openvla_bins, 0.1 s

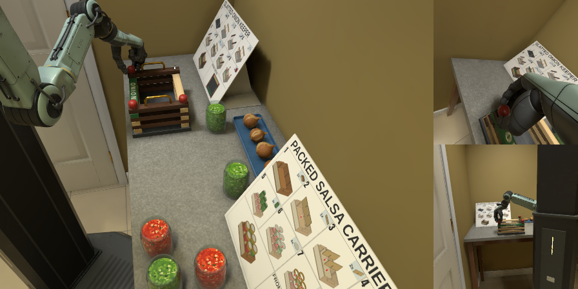R -314 -282 1137, -3 73 68, 67 -49 55, 27, tips 18 33 148, 30 78 150, 7 79 149, -13 51 67. Base. Camera 711, 2 -73 -68

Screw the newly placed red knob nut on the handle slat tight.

128 128 128 128 125 125 75 128 129 128 128 127 128 128 127 128 128 128 129 128 128 128
